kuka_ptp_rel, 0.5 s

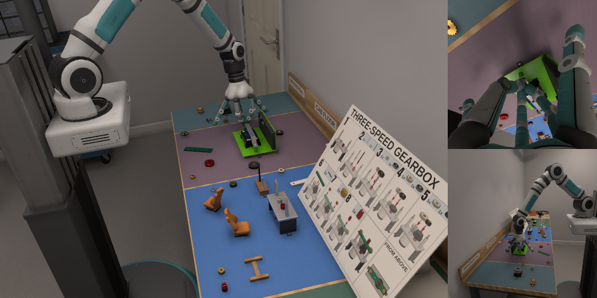R joints -27 43 102 -17 38 124, 548 197 62, 5 -18 -98, 12 -98 18, 2, tips 0 -5 145, 101 -33 139, 7 9 145, -7 8 146, -104 -34 137. Torso joints 771. Base. Camera 312 -1048 709, 10 85 -52, 98 -18 -11

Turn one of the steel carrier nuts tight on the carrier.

PTP_REL {A1 -0.09, A2 -1.21, A3 0.36, A4 0.00, A5 0.89, A6 17.02}
GRIP(2.9)
SET_thumb({thumb_x 0.0, thumb_y -18.0, thumb_z 8.5})
SET_index({index_x 8.1, index_y -2.7, index_z -6.6})
SET_middle({middle_x 6.2, middle_y 8.9, middle_z 6.4})
SET_ring({ring_x -8.4, ring_y 11.4, ring_z 7.8})
SET_little({little_x -10.4, little_y -3.3, little_z -8.9})
SET_base({forward 0.3, left 0.1, turn_left -0.03})
